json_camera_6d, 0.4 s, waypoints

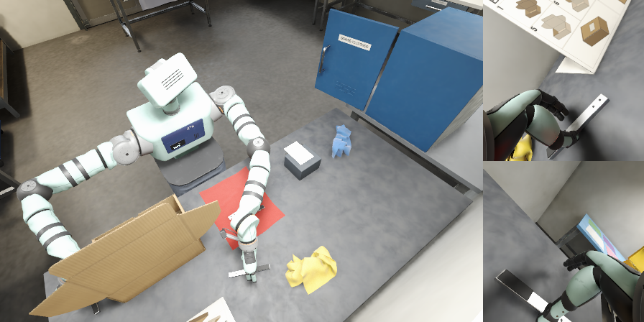R -559 461 817, 7 60 80, -85 45 -27, 81, tips 13 -10 103, 18 89 104, 3 90 105. L 28 379 836, 7 61 79, -18 -77 61, 30, tips 13 -18 104, 17 -61 105, 3 -61 105. Base. Camera 925, -7 -60 -79
{"right": {"position": [-0.559, 0.461, 0.817], "rotation": [0.520, 0.659, -0.544, -0.852, 0.451, -0.268], "gripper": 0.081, "thumb": [0.013, -0.010, 0.103], "index": [0.018, 0.089, 0.104], "middle": [0.003, 0.090, 0.105]}, "left": {"position": [0.028, 0.379, 0.836], "rotation": [-0.982, 0.184, -0.049, -0.175, -0.774, 0.609], "gripper": 0.030, "thumb": [0.013, -0.018, 0.104], "index": [0.017, -0.061, 0.105], "middle": [0.003, -0.061, 0.105]}, "base": [0.000, 0.000, 0.000]}

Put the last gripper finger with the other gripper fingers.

{"right": {"position": [-0.556, 0.476, 0.838], "rotation": [0.520, 0.658, -0.545, -0.851, 0.451, -0.267], "gripper": 0.081, "thumb": [0.013, -0.010, 0.103], "index": [0.018, 0.089, 0.104], "middle": [0.003, 0.090, 0.105]}, "left": {"position": [0.029, 0.389, 0.851], "rotation": [-0.982, 0.184, -0.049, -0.175, -0.773, 0.610], "gripper": 0.030, "thumb": [0.013, -0.019, 0.104], "index": [0.017, -0.060, 0.105], "middle": [0.003, -0.060, 0.105]}, "base": [0.000, 0.000, 0.000]}
